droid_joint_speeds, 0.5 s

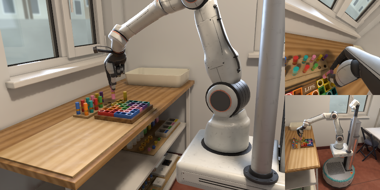R joints 14 12 102 -42 41 40, 667 -195 134, 2 -1 -100, 73 -68 3, 3, tips 21 50 176, 22 85 178, 9 63 93, -14 58 82, -31 59 75. Torso joints 355. Base. Camera -63 840 426, 46 -85 -27, -89 -46 -5

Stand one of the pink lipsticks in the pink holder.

[0.14, -0.45, 0.45, 0.29, 0.11, -0.40, 1.00, 0.000, 0.013, -0.004, 0.003, -0.012, -0.003, 0.000, 0.002, -0.005, 0.000, 0.006, -0.003, 0.000, 0.000, 0.000, 0.000, 0.000, 0.000, 0.000]
